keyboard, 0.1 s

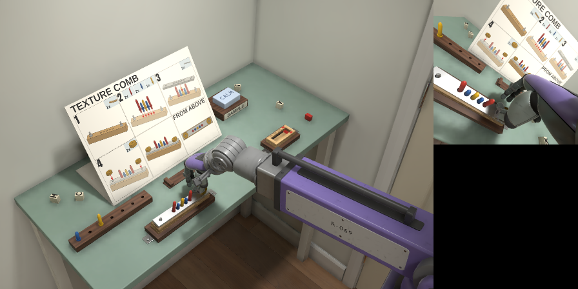R -52 970 884, -1 100 0, -63 -1 78, 17, tips 25 42 115, 24 72 123, 6 75 123, -8 29 67, -17 31 59. Base. Camera 1030, 0 68 74, 100 0 0

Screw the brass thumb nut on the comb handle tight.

> z46 thumb -2 -4 -1 middle 0 -1 1 little 0 2 3
